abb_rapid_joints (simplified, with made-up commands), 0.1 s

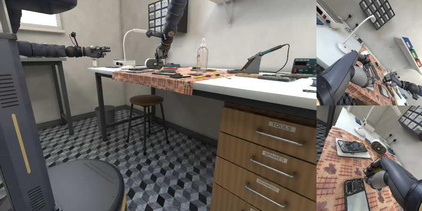R joints 91 33 -133 87 8 0 88, 588 -111 816, 11 15 -98, 63 76 18, 3, tips 15 38 124, 23 58 126, 6 54 123, -10 43 55, -22 42 51. L joints -17 27 7 103 120 -36 -3, 469 231 906, 29 -96 0, -96 -29 0, 35, tips 15 -22 124, 24 -72 125, 6 -72 125, -10 -40 66, -22 -39 59. Torso joints 702. Base. Camera -222 -693 856, 77 56 -29, 59 -81 0
T_ROB_R: MoveAbsJ [91.4,33.5,-133.4,86.7,7.6,0.0,87.6], v10, fine, tool0;
T_ROB_R: g_MoveTo 2.9;
T_ROB_R: Set_thumb [15.1,38.1,123.6];
T_ROB_R: Set_index [23.5,57.7,125.6];
T_ROB_R: Set_middle [5.8,54.3,123.2];
T_ROB_R: Set_ring [-9.9,43.0,55.5];
T_ROB_R: Set_little [-21.9,42.0,50.6];
T_ROB_L: MoveAbsJ [-16.7,27.1,6.8,103.4,120.5,-35.8,-3.2], v10, fine, tool0;
T_ROB_L: g_MoveTo 34.9;
T_ROB_L: Set_thumb [15.4,-22.1,124.1];
T_ROB_L: Set_index [23.6,-72.0,125.2];
T_ROB_L: Set_middle [6.0,-71.9,125.3];
T_ROB_L: Set_ring [-9.7,-39.9,65.7];
T_ROB_L: Set_little [-21.6,-38.5,59.3];
Set_torso [702.1];
Set_base [0.0,0.0,0.0];

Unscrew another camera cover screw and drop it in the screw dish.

T_ROB_R: MoveAbsJ [89.8,31.3,-134.1,78.8,4.5,13.8,84.1], v400, fine, tool0;
T_ROB_R: g_MoveTo 0.0;
T_ROB_R: Set_thumb [17.2,55.1,117.2];
T_ROB_R: Set_index [21.6,48.1,122.1];
T_ROB_R: Set_middle [5.7,49.5,120.9];
T_ROB_R: Set_ring [-10.0,43.3,55.3];
T_ROB_R: Set_little [-21.5,42.0,50.6];
T_ROB_L: MoveAbsJ [-16.3,27.2,6.5,103.1,120.4,-35.7,-3.0], v20, fine, tool0;
T_ROB_L: g_MoveTo 34.6;
T_ROB_L: Set_thumb [15.6,-22.1,124.4];
T_ROB_L: Set_index [23.6,-71.5,125.2];
T_ROB_L: Set_middle [6.0,-72.0,125.3];
T_ROB_L: Set_ring [-9.8,-39.9,65.7];
T_ROB_L: Set_little [-21.4,-39.0,58.7];
